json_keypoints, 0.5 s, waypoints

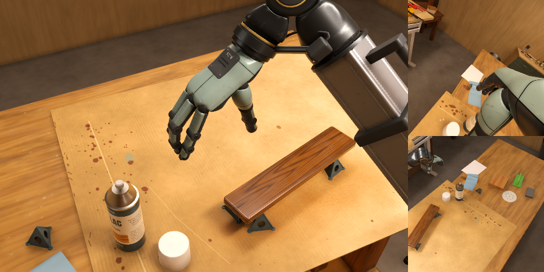R 386 -413 368, 0 0 -100, 100 0 0, 96, tips 15 -12 123, 21 106 124, 4 106 125, -13 107 122. Camera 619 -5 807, -33 -65 -68, -89 46 0
{"arm": {"points": [386.0, -413.4, 488.3, 328.1, -413.5, 368.2, 444.1, -413.4, 368.3], "thumb": [14.9, -11.9, 123.1], "index": [21.1, 105.6, 124.3], "middle": [3.9, 106.2, 125.3], "ring": [-12.6, 106.7, 121.6]}}

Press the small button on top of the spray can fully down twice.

{"arm": {"points": [415.8, -449.2, 463.6, 371.9, -438.0, 343.6, 460.1, -459.6, 343.7], "thumb": [15.1, 5.0, 124.5], "index": [21.0, 88.0, 125.6], "middle": [4.0, 88.3, 125.3], "ring": [-12.5, 88.5, 121.7]}}
